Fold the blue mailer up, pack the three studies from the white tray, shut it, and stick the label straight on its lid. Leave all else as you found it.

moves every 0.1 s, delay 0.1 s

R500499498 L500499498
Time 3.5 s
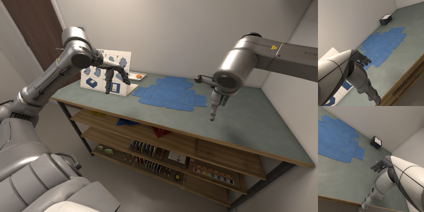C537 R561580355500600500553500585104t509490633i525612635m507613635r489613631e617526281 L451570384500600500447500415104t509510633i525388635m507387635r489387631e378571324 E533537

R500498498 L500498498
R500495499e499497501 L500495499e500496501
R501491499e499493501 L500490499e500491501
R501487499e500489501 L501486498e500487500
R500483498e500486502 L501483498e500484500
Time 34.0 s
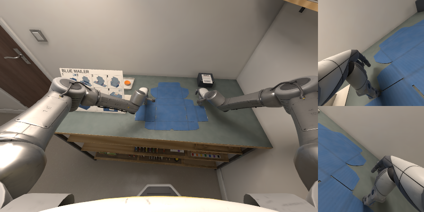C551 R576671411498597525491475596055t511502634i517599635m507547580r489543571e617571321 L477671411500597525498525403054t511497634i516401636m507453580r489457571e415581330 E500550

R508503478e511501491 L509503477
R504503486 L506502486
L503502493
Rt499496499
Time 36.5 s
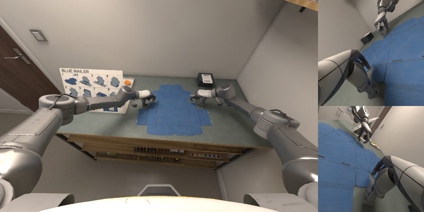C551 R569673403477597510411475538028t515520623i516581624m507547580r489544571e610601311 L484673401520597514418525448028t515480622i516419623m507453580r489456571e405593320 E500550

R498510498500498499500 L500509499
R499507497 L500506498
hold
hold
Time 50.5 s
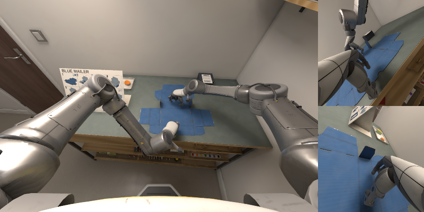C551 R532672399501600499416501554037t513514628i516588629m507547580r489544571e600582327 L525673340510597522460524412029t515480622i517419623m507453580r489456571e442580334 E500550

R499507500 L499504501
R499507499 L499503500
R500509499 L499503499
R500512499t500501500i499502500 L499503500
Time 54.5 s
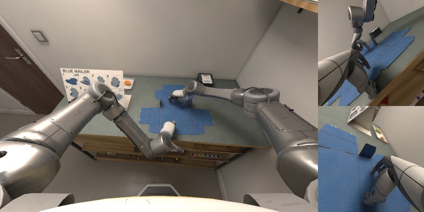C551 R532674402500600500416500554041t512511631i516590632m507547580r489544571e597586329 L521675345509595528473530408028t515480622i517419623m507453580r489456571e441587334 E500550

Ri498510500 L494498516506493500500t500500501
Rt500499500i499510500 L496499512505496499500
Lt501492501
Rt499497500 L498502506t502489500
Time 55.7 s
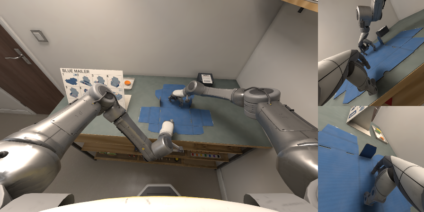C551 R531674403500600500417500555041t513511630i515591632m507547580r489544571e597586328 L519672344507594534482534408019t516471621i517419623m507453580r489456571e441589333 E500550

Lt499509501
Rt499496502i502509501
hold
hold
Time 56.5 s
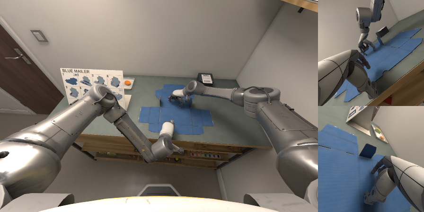C551 R532674403500600500417500556041t513512631i516592632m507547580r489544571e597586328 L519672343507594534482535408028t515480622i517419623m507453580r489456571e441589333 E500550

hold
hold
Ri501507501 L502503501498505501500
L504506502496510502500e499487505
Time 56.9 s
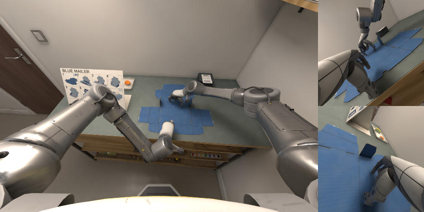C551 R531674403500600500417500556042t512511630i517592631m507547580r489544571e597586328 L519672343507594534481534408028t515480622i517419623m507453580r489456571e441589332 E500550

Rt499494501i501506501 L505506503496512502500e499484506
L505506503495512501500e497486505
L504506503495512501500e496487505
L504505503495511501500e497489504
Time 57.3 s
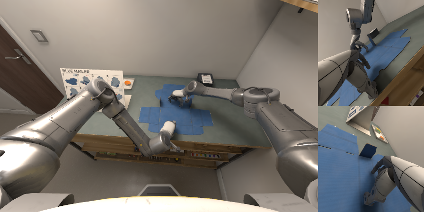C551 R531675403500600500417500556042t512511630i516592632m507547580r489544571e597586328 L521675344509596526465528411028t515480622i517419623m507453580r489456571e441584334 E500550

Ri501506501 L503503504497507501500e498492503
L501503507499503500500e498496501
L500502510e498497501
L499502510
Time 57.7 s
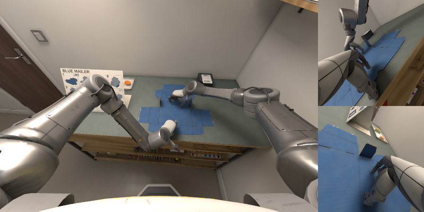C551 R532675403500600500417500555042t512511630i516592632m507547580r489544571e597586328 L523676346510597522456524414029t515480622i517419623m507453580r489456571e440581336 E500550

Ri501505501 L499499507502499499500
L498495505505499499500t500498501
L498491504506500500500t501496501
L498486503507500500500t501494500e495502499
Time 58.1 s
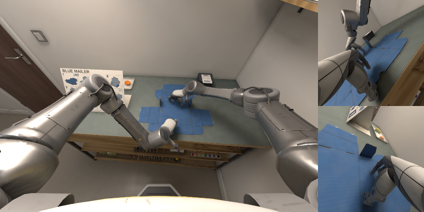C551 R531674403500600500417500555042t512511630i516592632m507547580r489544571e597586328 L523674347511596525457528414033t514485623i517419623m507453580r489456571e440580336 E500550

Rt499495501 L499481503509500499500t501492500e490507497
L499477504510500499500t502491499
Ri501504501 L499473506511500499500t502490499
Rt499495500 L499468509512500499500t502490498e500488504
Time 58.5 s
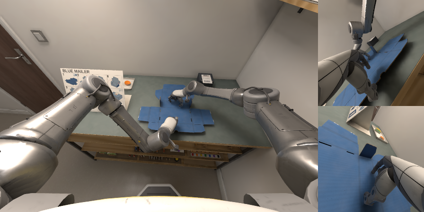C551 R532675403500600500417500555042t512511630i516592632m507547580r489544571e597586328 L523666348511592537457538418033t514485623i517419623m507453580r489456571e438581336 E500550

L499466512513500499500t502489498e502484505
L500465515513500499500t502488498e502483505
Ri501503502 L501467518511500499500t502488499e499482505
Rt499496501 L501470519509500499500t502488499e500483504
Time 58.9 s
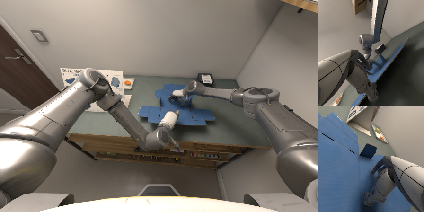C551 R532675403500600501417500555042t512511630i516592632m507547580r489544571e597587328 L523650352512585552457551426030t514482621i517419623m507453580r489456571e438575338 E500550

Rt499497500 L501478518506500500500t502489500
Ri502504501 L501485512504500500500t500502501
Rt500499500 L500491506t499507501
L499498501t499508501
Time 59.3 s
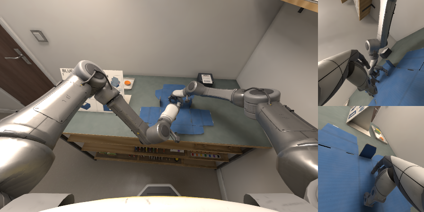C551 R531675402499600501417499555043t512510629i516591632m507547580r489544571e597587328 L523642358512581558457557430022t516474622i517419623m507453580r489456571e437569338 E500550

L498509494497500500500
L498520487494500500500e501513497
L499527483492500500500e502517496
L499532482491500500500e502520495
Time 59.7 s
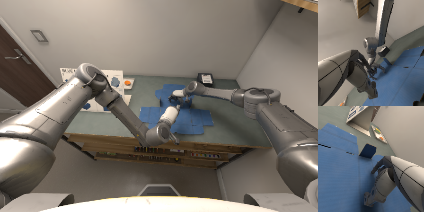C551 R531675402499600501417499555043t512510629i516591632m507547580r489544571e597587328 L523647354512584554457553427028t515480622i517419623m507453580r489456571e437571338 E500550

L498536482491500500500e502522494
L497538482491500500500e500521494
L496534488490498500500e499518494
L496529495491496499500e496516494
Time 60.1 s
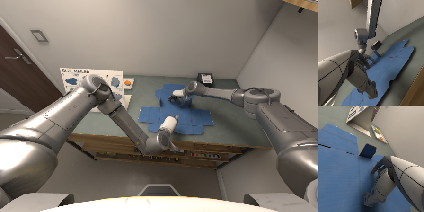C551 R531675403499600501417499555043t512510629i516592632m507547580r489544571e597587328 L522663346512590542457543420028t515480622i517419623m507453580r489456571e438580336 E500550

L495526498491496498500e494515494
L495525499491496498500e494513495
L494518503493495499500e496509496
Ri501503500 L494511506495493500500e499505498
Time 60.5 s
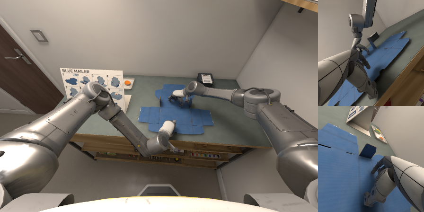C551 R531674403499600501417499555043t512510629i516591632m507547580r489544571e597587328 L521674345512594531464533413028t515480622i517419623m507453580r489456571e436587333 E500550

L495505510497492501500
L495503513499492501500
Ri501501501 L494501516503492500500
L494499517506492499500
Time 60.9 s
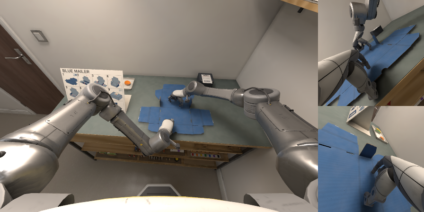C551 R531675403500600501417500555043t513511629i516593631m507547580r489544571e597587328 L519675348508596528474529408031t514483621i517419623m507453580r489456571e436589333 E500550

L495500514t501495501
Ri502499502 Lt501491501
L497502507503500500500t502488502
Ri503498502 Lt502485501
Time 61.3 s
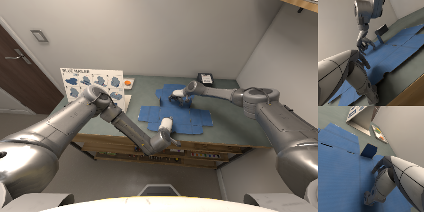C551 R532675403500600501417499555042t513512629i515593632m507547580r489544571e597587328 L518674351507595532480533408038t513489621i517419623m507453580r489456571e436590332 E500550

Ri503498501 Lt503484501
Rt499496500i503497501 Lt503482501
L497500501t503481500e501499500
Ri504496501 L497497493t503480500e501500500
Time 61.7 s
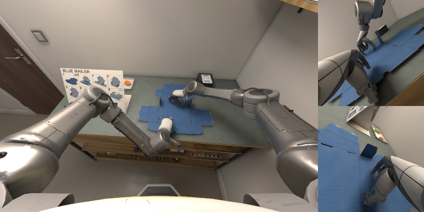C551 R532675403500600501417499555042t513512629i515593632m507547580r489544571e597587328 L518674351507594532480533408035t514487622i517419623m507453580r489456571e436591332 E500550

L498494489t503481499e501501500
L499493488e500501500
Ri504496502 L500496492e501500500
L500499496t501498499
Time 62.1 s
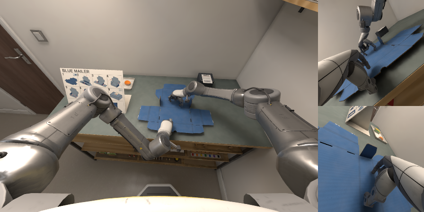C551 R531674403499600501417499556043t512510629i515592631m507547580r489544571e598587327 L517672345507594534480534408017t517469622i517419623m507453580r489456571e436591331 E500550

Ri504496502 Lt500504499
Rt499497500 Lt498510500
Ri504496501 Lt498511500
Lt499509501
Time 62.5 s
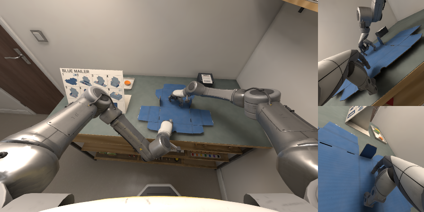C551 R531675403499600501417498556043t512510629i516592632m507547580r489544571e598587327 L517672345507594534479535409022t516473622i517419623m507453580r489456571e436591331 E500550

Rt500498500
L502501501498504500500
Ri505496501 L505505501496511501500
Rt500497500i505495501 L507508502494516502500
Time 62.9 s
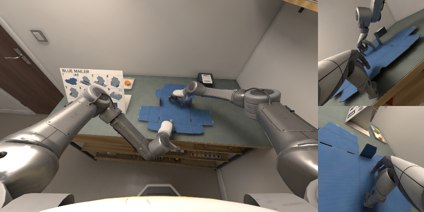C551 R531675403499600502417498556044t512510628i516592632m507547580r489544571e598587327 L518673345508594532475533409028t515480622i517419623m507453580r489456571e436590331 E500550

L509509502493518503500e499480508
L507507504495514502500e500482507
L503504505497507501500
Ri504494502 L500503508
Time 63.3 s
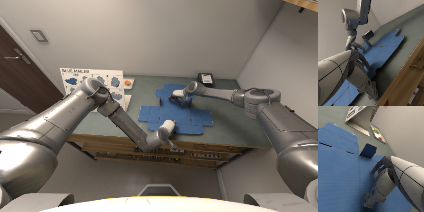C551 R532675403499600502417498556044t512509628i517592631m507547580r489544571e598587327 L521676345511597523455525414028t515480622i517419623m507453580r489456571e436583334 E500550

L499502510
L499500509501500499500
Rt500497501 L499497505504500499500
Ri504493501 L499493502505500499500
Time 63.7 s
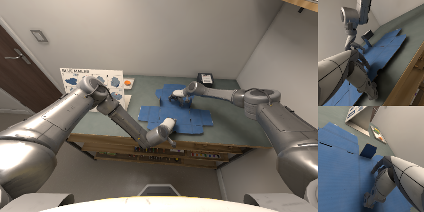C551 R531675403498600502417497556045t512509628i516592632m507547580r489544571e598587327 L521675349511597523455525415030t514481622i517419623m507453580r489456571e435582335 E500550

L500488500506500499500e502498501
Rt499497500 L500484499508500499500t500499500e502495502
Ri503493501 L500479499509500499500e502494502
L500475501509500499500e501493502
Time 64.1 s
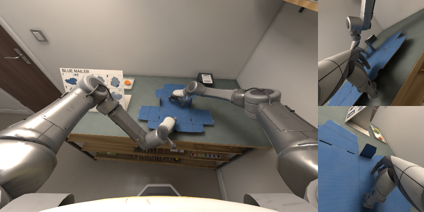C551 R531675403499600502417498556045t512508628i517591632m507547580r489544571e598587327 L521670349512594532455534418028t515480623i517419623m507453580r489456571e435581334 E500550

L500470503510500500500e501490503
Rt499497500 L500467506512500500500t500499499e501487504
L500465509512500499500e500486504
L500466511511500499500e500485504
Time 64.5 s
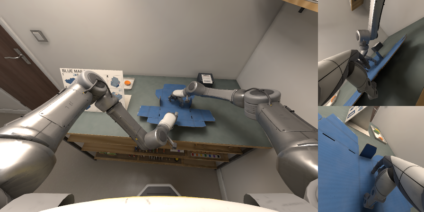C551 R531675403498600502417498556045t512508628i516591632m507547580r489544571e598587327 L522656351513587547455547424028t515480622i517419623m507453580r489456571e436577336 E500550

L501468514509500499500e500483504
Rt499497500 L501473514506499499500e500482504
Rt499496500 L501480512504500500500
L500488508502500500500
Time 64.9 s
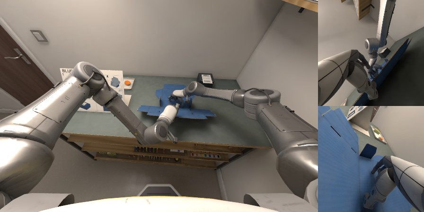C551 R531675403498600502417498556046t512507628i516591632m507547580r489544571e598587327 L522643357514581557456556430029t515481622i517419623m507453580r489456571e435570338 E500550

hold
L499504497499500500500
L499514490496500501500t500498500
Rt499497500 L498523484493500501500e502514497
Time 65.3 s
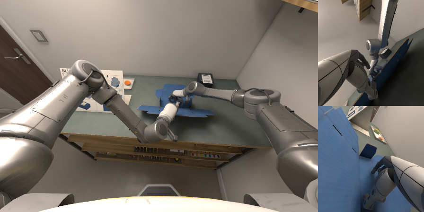C551 R531675403498600502417498556047t512506628i516591632m507547580r489544571e598587327 L522643358514581557456556430029t515480622i517419623m507453580r489456571e435568338 E500550

L498530482491500500500e501515497
Rt499496500 L498534481491500500500e502520495
L498537481491500501500e501523494
Rt499496500 L497535484491499501500e500521494
